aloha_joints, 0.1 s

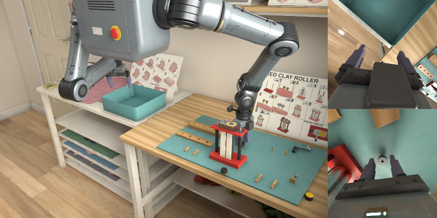R joints 66 41 -123 88 -40 -16 -125, 373 -280 40, 0 0 -100, 99 -16 0, 43. L joints -31 -3 14 137 41 -91 -24, 255 382 226, 23 12 -97, 49 -87 1, 94. Torso joints 684. Base. Camera -712 -811 783, 66 61 -43, 65 -76 -7
[-0.549, -0.060, 0.241, 2.392, 0.721, -1.592, -0.427, 1.00, 1.152, 0.713, -2.148, 1.538, -0.704, -0.286, -2.189, 0.46, 0.684, 0.000, 0.000, 0.000]

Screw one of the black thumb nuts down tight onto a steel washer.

[-0.548, -0.060, 0.241, 2.392, 0.721, -1.592, -0.428, 1.00, 1.152, 0.713, -2.148, 1.539, -0.704, -0.286, -2.188, 0.03, 0.684, 0.000, 0.000, 0.000]
